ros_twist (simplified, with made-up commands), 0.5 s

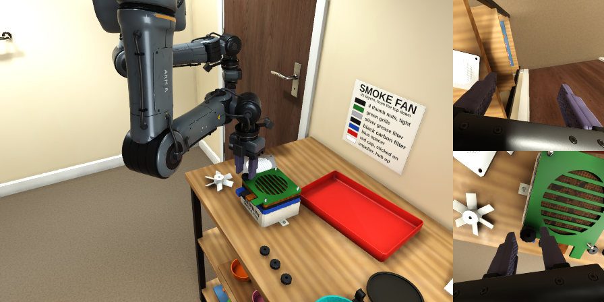R 238 -90 923, 0 0 -100, 70 -72 1, 36. L 240 314 991, 0 0 -100, 0 100 0, 94. Base. Camera 89 -836 1482, 10 84 -54, 99 -12 0

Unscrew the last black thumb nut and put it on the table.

right_twist: {linear: {x: 0.000, y: 0.002, z: -0.033}, angular: {x: 0.00, y: 0.01, z: -0.93}}
right_gripper: {position: 0.036}
left_twist: {linear: {x: 0.000, y: 0.000, z: 0.000}, angular: {x: 0.00, y: 0.00, z: 0.00}}
left_gripper: {position: 0.094}
cmd_vel: {linear: {x: 0.000, y: 0.000}, angular: {z: 0.000}}
